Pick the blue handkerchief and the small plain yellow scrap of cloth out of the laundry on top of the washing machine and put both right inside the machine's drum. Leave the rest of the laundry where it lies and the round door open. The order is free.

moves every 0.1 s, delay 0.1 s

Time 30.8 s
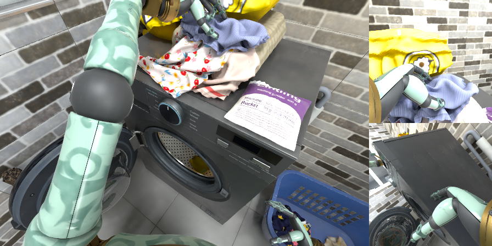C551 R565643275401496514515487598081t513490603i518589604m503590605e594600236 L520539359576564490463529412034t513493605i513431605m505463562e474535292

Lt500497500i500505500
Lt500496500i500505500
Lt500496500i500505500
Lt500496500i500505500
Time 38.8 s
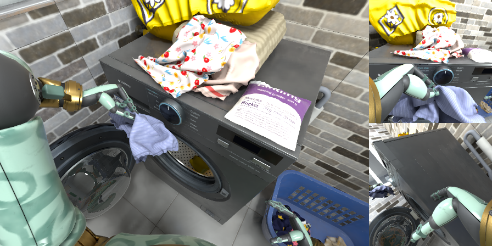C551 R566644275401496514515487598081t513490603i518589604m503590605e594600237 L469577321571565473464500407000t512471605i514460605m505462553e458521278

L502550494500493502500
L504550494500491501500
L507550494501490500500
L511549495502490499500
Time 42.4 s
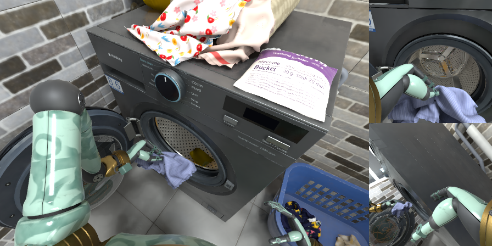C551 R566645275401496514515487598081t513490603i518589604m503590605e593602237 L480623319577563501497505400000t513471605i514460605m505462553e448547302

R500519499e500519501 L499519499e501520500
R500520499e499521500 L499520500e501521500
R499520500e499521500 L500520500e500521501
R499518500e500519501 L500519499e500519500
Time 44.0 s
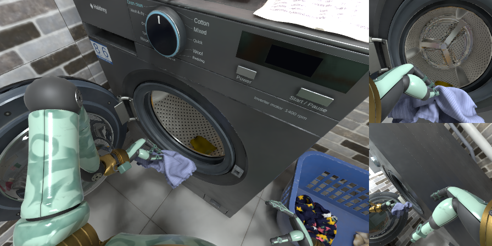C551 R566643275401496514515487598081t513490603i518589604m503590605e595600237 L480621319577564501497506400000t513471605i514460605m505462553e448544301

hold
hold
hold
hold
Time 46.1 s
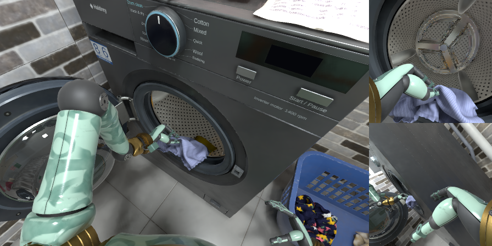C551 R566644275401496514515487598081t513490603i518589604m503590605e594600237 L495625338577564505499509400000t513471605i514460605m505462553e459548304

L531522538504497502500
L530524536505497503500
L529527534505497503500
L527529531505497503500
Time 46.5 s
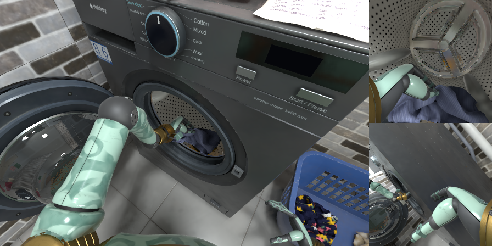C551 R565644275401496514515487598081t513490603i518589604m503590605e594600236 L509634355574566511503514401000t513471605i514460605m505462553e469561306

L522526525504498503500
L517522519504499502500
L512517513503499502500
L508512509502499502500
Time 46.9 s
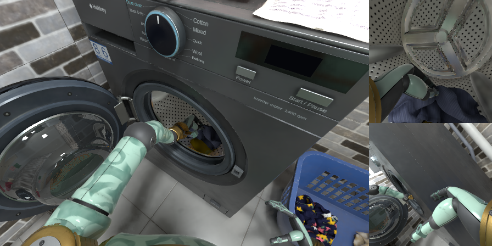C551 R565644275401496514515487598081t513490603i518589604m503590605e594600236 L518644366572568516504519402000t513471605i514460605m505462553e474581305

L504506505
hold
hold
hold
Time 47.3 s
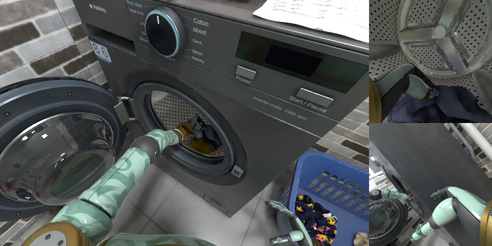C551 R565644275401496514515487598081t513490603i518589604m503590605e594600236 L522649369570569518505521402000t513471605i514460605m505462553e475588303

hold
L499499498
hold
L499499498
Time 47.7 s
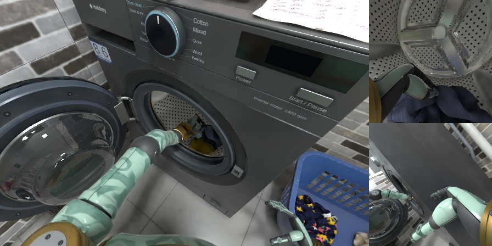C551 R565644275401496514515487598081t513490603i518589604m503590605e594600236 L522649369570569518505521402000t513471605i514460605m505462553e475588303

hold
hold
Li506526484
L499498498t502483493i503513493m500501502
L498498498t500508500i499488502m500502506
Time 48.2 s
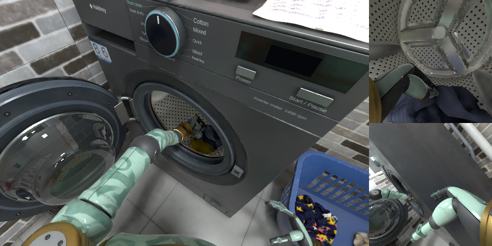C551 R565644275401496514515487598081t513490603i518589604m503590605e594600236 L522649369570569518505521402000t513471605i514460605m505462553e475588303

L498498498t500525500i498469502m500500507
Lt500529500i498462500m500499506
L499498498500499499500t500521499i499474498m500500504
L498497497t500509499i500490498
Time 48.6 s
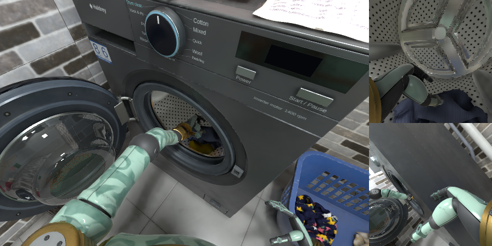C551 R565644275401496514515487598081t513490603i518589604m503590605e594600236 L521648369570569519505521402036t513494605i512428606m505463560e475587303

L498496497
L497496497499500500500m500500501
L497496496
L496494495499499499500t500499500
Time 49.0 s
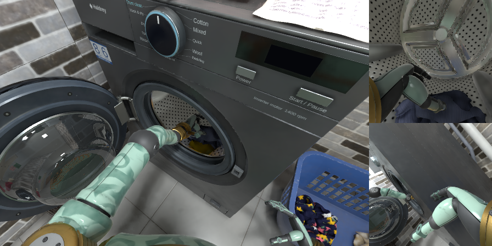C551 R565644275401496514515487598081t513490603i518589604m503590605e594600236 L520647368570569519506520402043t513499604i512423605m505463562e475584304

L494491494498498499500
L489485488497498498500
Re499501502 L482478482496497497500e497464503
L476472476495497496500e494458501
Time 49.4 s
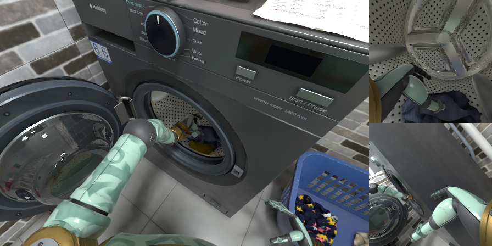C551 R565644275401496514515487598081t513490603i518589604m503590605e594600236 L517642364572567518509517402042t513498604i512423605m505463563e475575305

L472470472495497496500e487457499
L469472468494497497500
L467475466494498497500
L466479466495499498500
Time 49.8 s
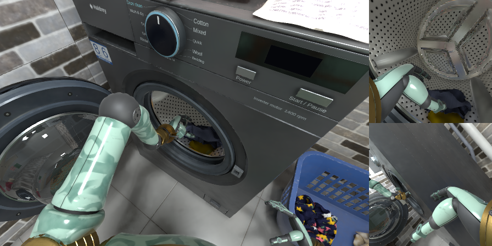C551 R565644275401496514515487598081t513490603i518589604m503590605e594600237 L506631353574566517515510402042t513498604i512423605m505463563e470556305

L465482465496500498500
L464486464496501499500
L465489463496502499500e475484492
L466492464497502500500
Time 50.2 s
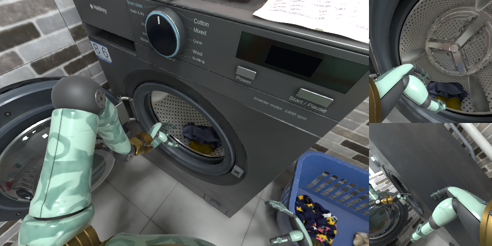C551 R565644275401496514515487598081t513490603i518589604m503590605e594600237 L489622336575565513515502401042t513498604i512423605m505463563e458544301

L468494467498502500500
L476497476498502500500
L485499485
L493501493
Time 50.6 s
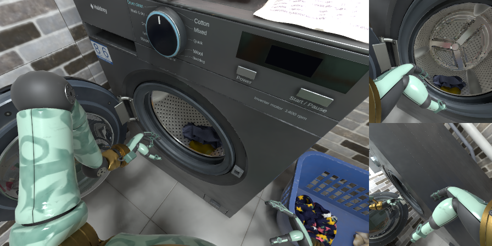C551 R566644275401496514515487598081t513490603i518589604m503590605e594600237 L478619323575565510513499401042t513498604i512423605m505463563e449540298

hold
L499500499
hold
hold
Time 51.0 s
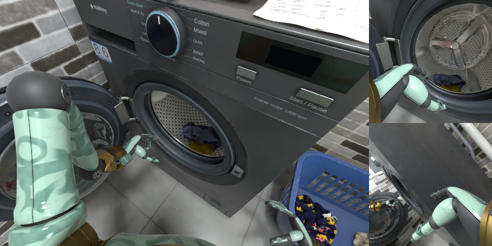C551 R566644275401496514515487598081t513490603i518589604m503590605e594600237 L477619322575565509513499401042t513498604i512423605m505463563e447540298

hold
hold
hold
hold
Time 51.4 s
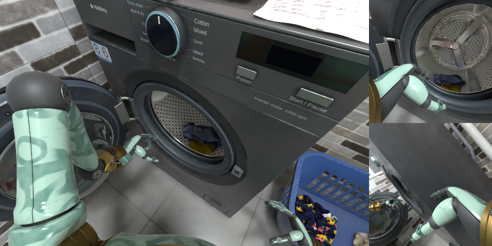C551 R566644275401496514515487598081t513490603i518589604m503590605e594600237 L477619322575565509513499401042t513498604i512423605m505463563e447540298

hold
hold
hold
hold
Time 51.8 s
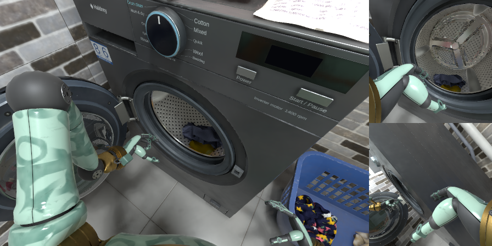C551 R566644275401496514515487598081t513490603i518589604m503590605e594600237 L477619322575565509513499401042t513498604i512423605m505463563e447540298

done
